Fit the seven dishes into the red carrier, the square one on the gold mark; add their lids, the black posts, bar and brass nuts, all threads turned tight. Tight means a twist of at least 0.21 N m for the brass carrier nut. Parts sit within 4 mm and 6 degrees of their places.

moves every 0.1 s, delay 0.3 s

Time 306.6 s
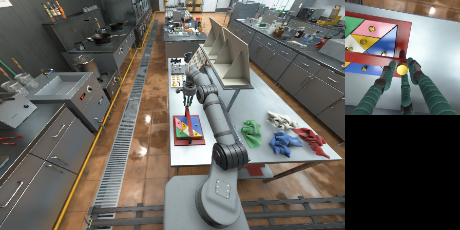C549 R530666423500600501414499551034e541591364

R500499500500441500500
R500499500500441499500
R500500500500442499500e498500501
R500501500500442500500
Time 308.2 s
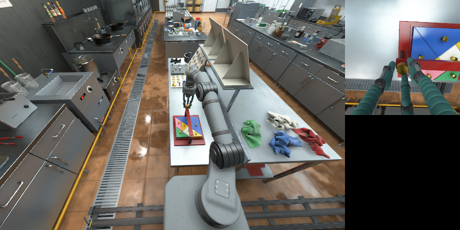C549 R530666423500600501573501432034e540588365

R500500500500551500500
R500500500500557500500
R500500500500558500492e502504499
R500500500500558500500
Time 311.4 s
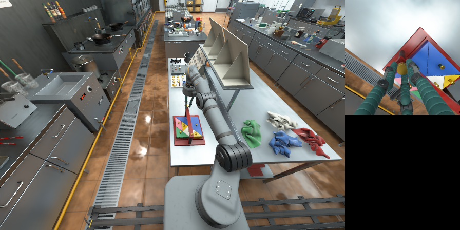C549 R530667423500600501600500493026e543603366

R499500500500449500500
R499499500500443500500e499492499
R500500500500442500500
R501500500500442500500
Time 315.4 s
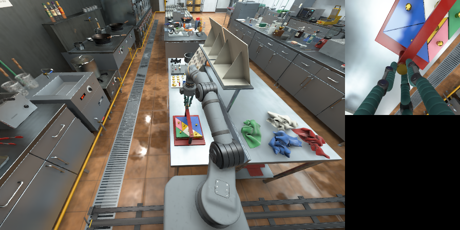C549 R530667423500600501468501405026e540589365

R500500500500558500500e502504499
R500500500500558500500
R500500500500558500500
R500500500500559500500
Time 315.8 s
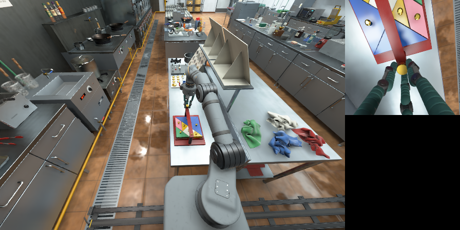C549 R530667423500600501407500463026e540590365

R500500500500559500500e502505499
R500500500500558500500
R500500500500558500500
R500500500500558500500e502506500
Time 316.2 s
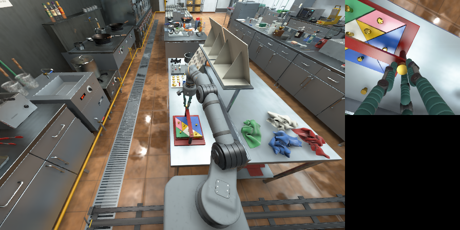C549 R530667423500600501412500547026e541591365

R500500500500559500500
R500500500500558500500
R500500500500559500500e501508501
R500500500500559500500
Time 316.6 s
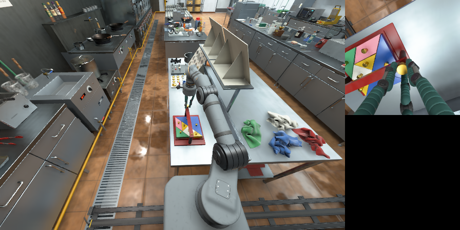C549 R530667423500600501478499598026e542594365

R500500500500558500500
R500500500500558500500e500510502
R500500500500556500500
R500500500500547500500
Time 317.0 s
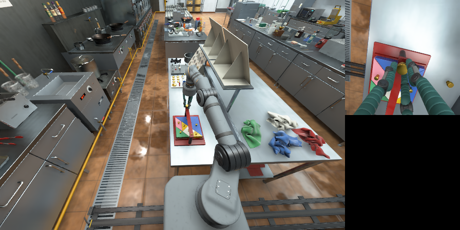C549 R530667423500600501561499579026e542597365

R500500500500534500500
R500500500500518500500
R500500500500506500500
hold
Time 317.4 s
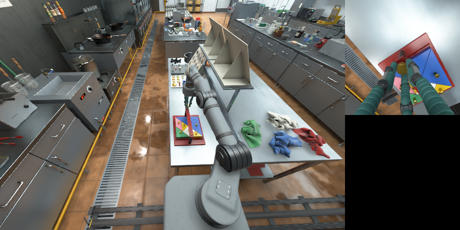C549 R530667423500600501599500511026e542601365

hold
R500500500500491500510
R500500500500480500508e500499500
R499499500500464500500
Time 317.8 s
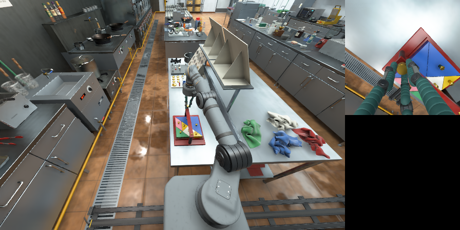C549 R530667423500600501600500495026e542601365

R499500500500450500500
R500500500500443500500
R501500500500441500500
R500500500500441500500
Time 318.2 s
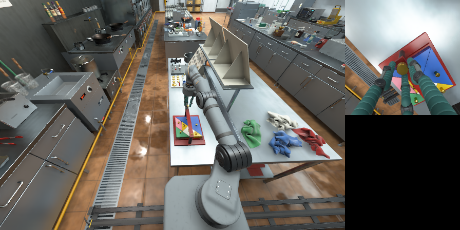C549 R530667423500600501597500525034e542600365

R500500500500442500500e499495500
R500500500500442500500
R500500501500441500500
R499499500500442500500
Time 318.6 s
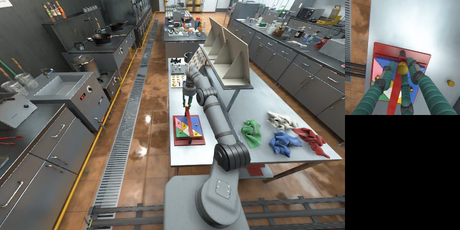C549 R530667423500600501544499590034e542595365

R500499500500442500500
R500500500500442500500e500497498
R501500500500441500500
R501500500500442500500
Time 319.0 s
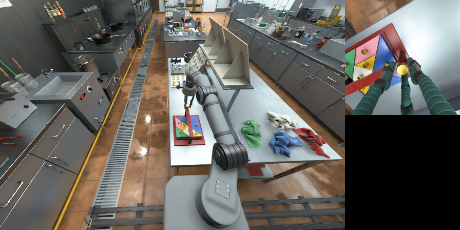C549 R530667423500600501460499592034e541593365

R500500500500442500500
R499500500500441500500
R500500500500442500500e500500500
R500500500500442500500
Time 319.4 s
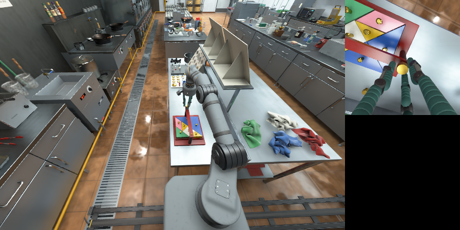C549 R530667423500600501404500529034e541591365

R501500500500442500500
R500500500500442500500
R500500500500442500500
R500500500500442499500
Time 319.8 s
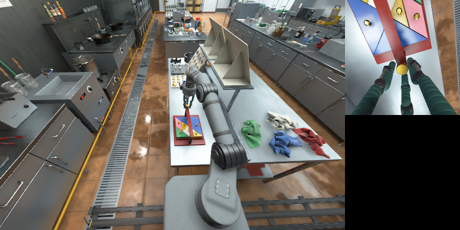C549 R530667423500600501417501445034e541590365

R500500500500442499500
R499500500500442500500e500502501
R500500500500444500500
R501500500500452500500
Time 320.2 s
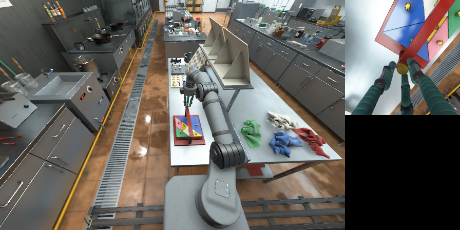C549 R530667423500600501488501401034e540588365

R500500500500465500500
R499500500500482500500
R500500500500494499500
hold
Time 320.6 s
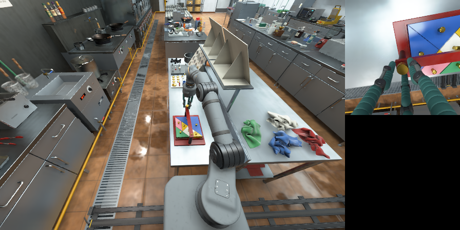C549 R530667423500600501563501423034e540588365

hold
R500500500500509500489
R500500500500520500500
R500500500500536500500
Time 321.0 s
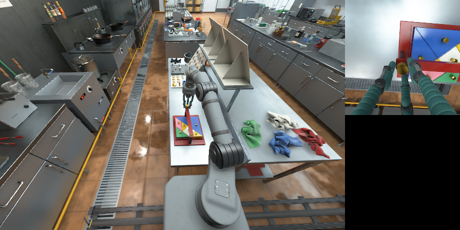C549 R530667423500600501575500434034e540588365

R500500500500550500500e501503500
R499500500500557501500
R500500500500558501500
R501500499500559500500
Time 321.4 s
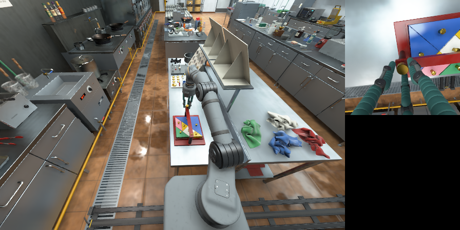C549 R530667423500600501553501415034e540588365

R500500500500558500493e501503500
R500500500500558500500
R500500500500558500500
R500500500500559500500
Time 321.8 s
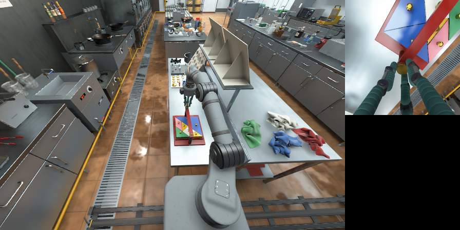C549 R530667423500600501470501405027e540589365

R500500500500559500500e502505500
R500500500500558500500
R500500500500558500500
R500500500500558500500
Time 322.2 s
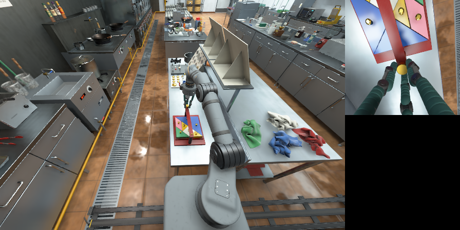C549 R530667423500600501408501461026e540589365

R500500500500559500500e502504499
R500500500500559500500
R500500500500559500500
R500500500500558500500e503507498
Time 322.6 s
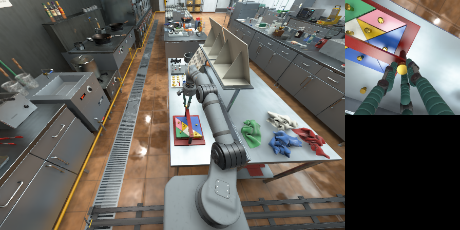C549 R530667423500600501411500545026e541591365

R500500500500558500500
R500500500500558500500
R500500500500556500500
R500499500500547500500e501507501
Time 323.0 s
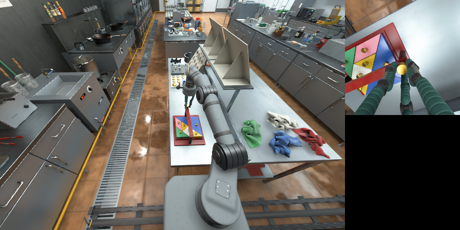C549 R530667423500600501477499597026e542593365

R500499500500534500500
R500499500500519500500
R500499500500507500500
hold
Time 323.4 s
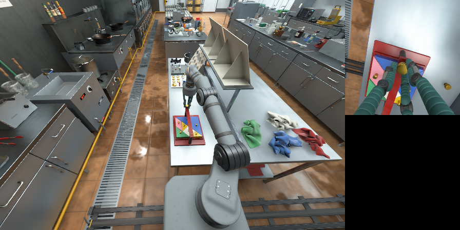C549 R530667423500600501553499585026e542596365

hold
R500499500500509500500
R500499500500516500500
R500499500500512500500
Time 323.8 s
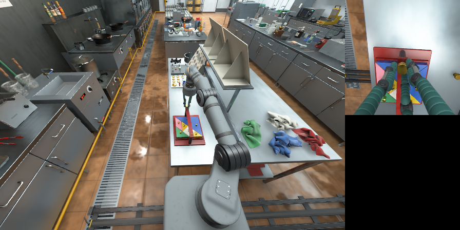C549 R530667423500600501567500574026e542597365

hold
hold
R500499500500511500500
R500499500500522500500
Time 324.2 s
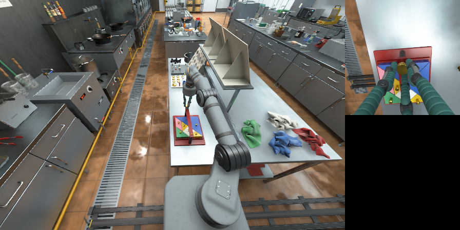C549 R530667423500600501577500563026e542598365

R500499500500526500500
R500499500500525500500
R500499500500516500500
hold
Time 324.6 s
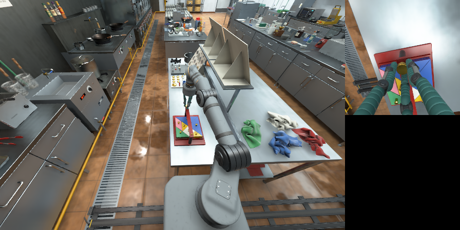C549 R530667423500600501586500551026e542598365

hold
R500500500500509500500
R500500500500516500500
R500500500500512500500
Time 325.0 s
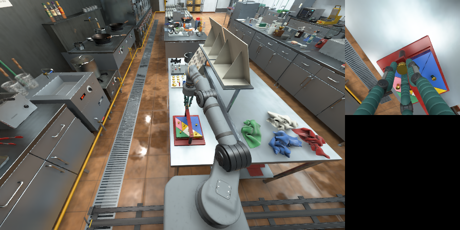C549 R530667423500600501596500529027e542599365

R500500500500505500500
hold
hold
R500500500500500500490
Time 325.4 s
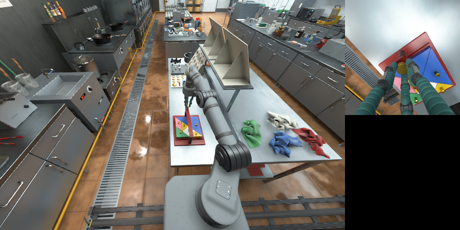C549 R530667423500600501599500515026e542599365

hold
R500500500500502500500
R500500500500510500500e500505501
R500500500500517500500
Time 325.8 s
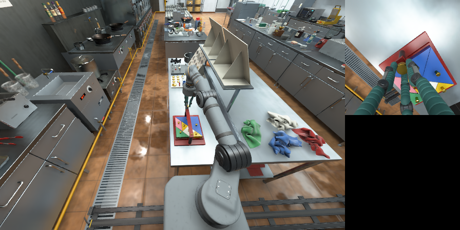C549 R530667423500600501599500514026e542600365

R500500500500514500500
hold
hold
R500500500500501500518
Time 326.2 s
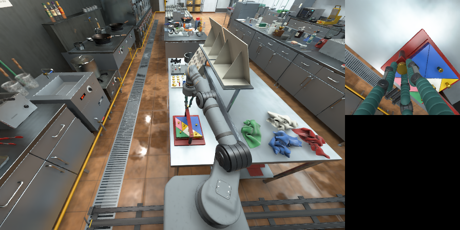C549 R530667423500600501600500499026e542601365

hold
hold
hold
hold
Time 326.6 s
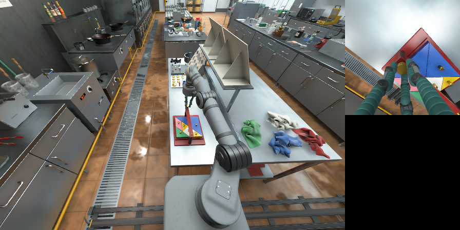C549 R530667423500600501600500497029e542601365

hold
R499497500
R499484498
R500471494500497500500
R502472480500488500500e508469482
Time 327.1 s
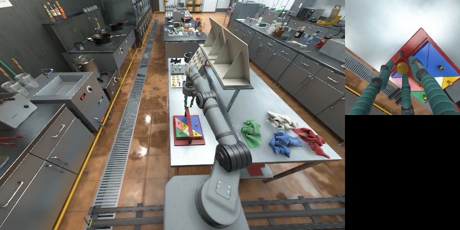C549 R530667423500600501600500497044e542601365

R502480465500478500500e514462468
R503486456499470500500e516464460
R503490454499460500500
R502494454499453500500
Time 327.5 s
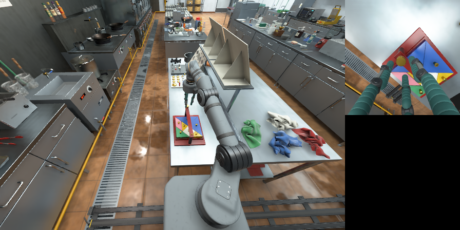C549 R530658419500600501600500504044e544593361

R502497453499449500500
R502497452499449500500
R502498451498449500500
R502500452498449500500
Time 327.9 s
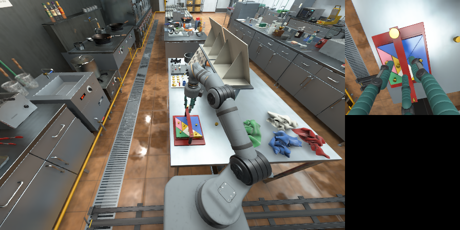C549 R531653400500600502582499557044e550579344

R502501453499449500500
R502502452499448500500e506482463
R502503452498449500500e506484464
R502505453498449500500e505484467
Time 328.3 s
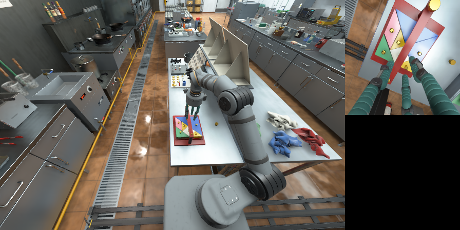C549 R531653380500600502519498598044e554569326

R502508453499450500500e505483466
R502510455499454500500
R502513464498469500500
R501514476498484500500e501492493
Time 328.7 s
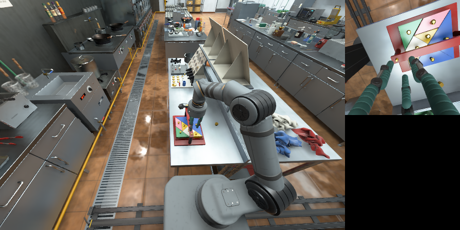C549 R532654359500600501446499584044e557561309

R501510489499494500500
R500503498499498500500
hold
hold
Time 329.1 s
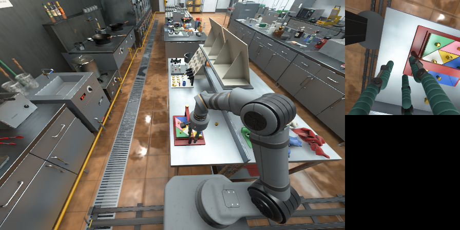C549 R533660344500600501412499548044e558556300

R499514500
R499530500
R499543500500501500500
R498549500500501500500e486520523
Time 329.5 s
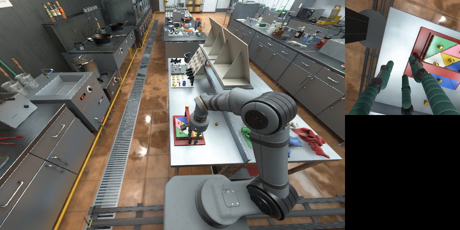C549 R532660343500600500411500546044e558556300

R499551501e486524524
R500548503
R500541503
R500532503
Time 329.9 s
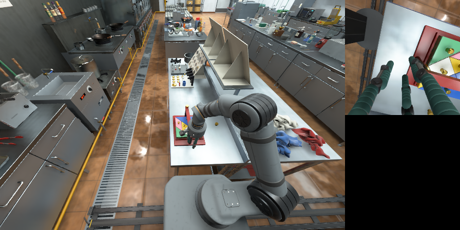C549 R532677343500600500412500547044e553563307

R500523504
R500515504
R500508504
R500504504
